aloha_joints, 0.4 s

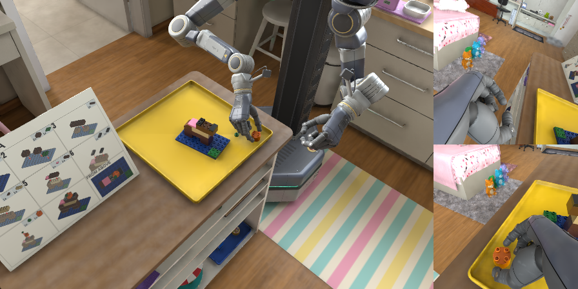R joints 17 54 -94 98 21 -53 94, 418 142 25, -11 56 -82, 98 20 0, 24, tips 15 20 125, 15 74 125, 6 44 74, -9 40 66, -21 39 60. L joints 96 22 -56 120 59 -76 38, 449 309 166, 47 -67 -58, -82 -58 -1, 4, tips 17 -33 106, 18 -61 108, 7 -43 74, -10 -41 66, -22 -40 59. Torso joints 429. Base. Camera 1109 572 916, -49 -42 -77, -68 73 3
[1.677, 0.386, -0.974, 2.094, 1.029, -1.328, 0.664, 0.04, 0.017, -0.033, 0.106, 0.018, -0.061, 0.108, 0.007, -0.043, 0.074, -0.010, -0.041, 0.066, -0.022, -0.040, 0.059, 0.289, 0.942, -1.646, 1.714, 0.373, -0.921, 1.638, 0.25, 0.015, 0.020, 0.125, 0.015, 0.074, 0.125, 0.006, 0.044, 0.074, -0.009, 0.040, 0.066, -0.021, 0.039, 0.060, 0.429, 0.000, 0.000, 0.000]

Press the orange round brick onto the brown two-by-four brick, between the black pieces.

[1.677, 0.387, -0.974, 2.094, 1.029, -1.328, 0.664, 0.04, 0.017, -0.033, 0.106, 0.019, -0.061, 0.107, 0.007, -0.043, 0.074, -0.010, -0.040, 0.066, -0.021, -0.040, 0.059, 0.288, 0.940, -1.646, 1.714, 0.371, -0.922, 1.639, 0.17, 0.015, 0.025, 0.125, 0.015, 0.070, 0.125, 0.006, 0.044, 0.074, -0.009, 0.040, 0.066, -0.021, 0.039, 0.059, 0.429, 0.000, 0.000, 0.000]
